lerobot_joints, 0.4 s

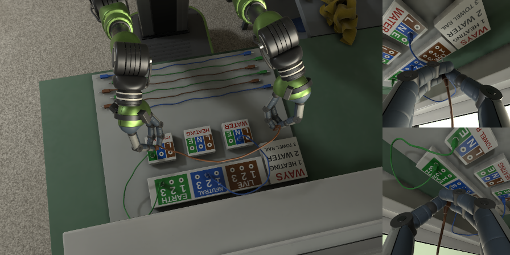R joints -8 20 106 158 69 55, 701 -145 188, 50 25 -83, -72 65 -23, 0, tips 0 -8 144, 12 -1 142, -12 11 146. L joints -4 20 106 156 69 57, 708 199 192, 52 -19 -83, 64 73 23, 0, tips 0 8 144, 12 1 142, -12 -11 147. Torso joints 547. Base. Camera 899 -114 992, -27 9 -96, 20 98 4
{"right_j1.pos": -8.3, "right_j2.pos": 19.7, "right_j3.pos": 106.3, "right_j4.pos": 158.1, "right_j5.pos": 68.7, "right_j6.pos": 55.4, "right_grip.pos": 0, "right_thumb_x.pos": 0.0, "right_thumb_y.pos": -7.6, "right_thumb_z.pos": 144.1, "right_index_x.pos": 11.5, "right_index_y.pos": -1.4, "right_index_z.pos": 142.1, "right_middle_x.pos": -11.5, "right_middle_y.pos": 11.2, "right_middle_z.pos": 146.5, "left_j1.pos": -3.7, "left_j2.pos": 20.2, "left_j3.pos": 106.0, "left_j4.pos": 156.4, "left_j5.pos": 69.3, "left_j6.pos": 57.1, "left_grip.pos": 0, "left_thumb_x.pos": 0.0, "left_thumb_y.pos": 7.5, "left_thumb_z.pos": 144.1, "left_index_x.pos": 11.5, "left_index_y.pos": 1.3, "left_index_z.pos": 142.3, "left_middle_x.pos": -11.5, "left_middle_y.pos": -11.2, "left_middle_z.pos": 146.7, "t1.pos": 546.7, "forward.pos": 0.0, "left.pos": 0.0, "turn_left.pos": 0.0}

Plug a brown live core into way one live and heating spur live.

{"right_j1.pos": -18.4, "right_j2.pos": 18.4, "right_j3.pos": 101.9, "right_j4.pos": 151.6, "right_j5.pos": 64.4, "right_j6.pos": 68.9, "right_grip.pos": 0, "right_thumb_x.pos": 0.0, "right_thumb_y.pos": 5.5, "right_thumb_z.pos": 137.8, "right_index_x.pos": 11.5, "right_index_y.pos": -5.5, "right_index_z.pos": 139.7, "right_middle_x.pos": -11.5, "right_middle_y.pos": -9.3, "right_middle_z.pos": 135.8, "left_j1.pos": -13.1, "left_j2.pos": 28.0, "left_j3.pos": 91.3, "left_j4.pos": 138.7, "left_j5.pos": 71.0, "left_j6.pos": 81.6, "left_grip.pos": 0, "left_thumb_x.pos": 0.0, "left_thumb_y.pos": -3.9, "left_thumb_z.pos": 138.9, "left_index_x.pos": 11.5, "left_index_y.pos": 5.2, "left_index_z.pos": 140.5, "left_middle_x.pos": -11.5, "left_middle_y.pos": 10.4, "left_middle_z.pos": 135.6, "t1.pos": 546.7, "forward.pos": -0.1, "left.pos": 0.0, "turn_left.pos": 0.0}
